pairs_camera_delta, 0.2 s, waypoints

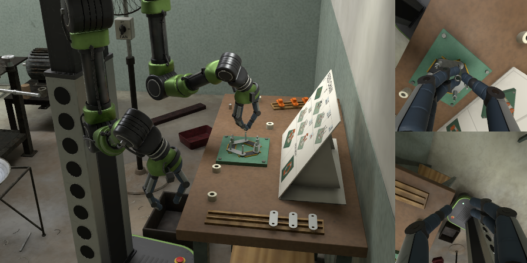R -80 181 1277, 3 90 44, -94 17 -29, 33, tips 0 -26 145, 12 24 146, -12 24 146. L 172 -24 1710, 3 90 44, 91 -20 35, 0, tips 0 8 145, 12 -11 147, -12 -8 146. Base. Camera 820, -3 -90 -44

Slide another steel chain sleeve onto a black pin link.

R: position x=+0 y=+0 z=+0 grip=-1 thumb thumb_x=+0 thumb_y=+1 thumb_z=+0 index index_x=+0 index_y=+0 index_z=+0 middle middle_x=+0 middle_y=+0 middle_z=+0 | L: position x=+0 y=+4 z=+1 rotation rx=-0.2 ry=-0.1 rz=+0.2 grip=-1 thumb thumb_x=+0 thumb_y=-4 thumb_z=-2 index index_x=+0 index_y=+7 index_z=-3 middle middle_x=+0 middle_y=+2 middle_z=-1 | base forward=+0 left=+0 turn_left=+0.0
